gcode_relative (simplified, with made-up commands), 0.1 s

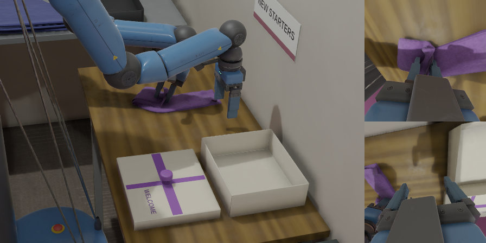R 553 -168 915, 0 0 -100, -4 -100 0, 94. L 442 61 827, -23 16 -96, 77 -58 -28, 28. Base. Camera -109 -1507 1842, 31 77 -56, 94 -34 4

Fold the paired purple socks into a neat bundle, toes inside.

T2 G91 G1 X3.9 Y-4.0 Z0.8 A-1.8 B-2.6 C0.1 S27.9
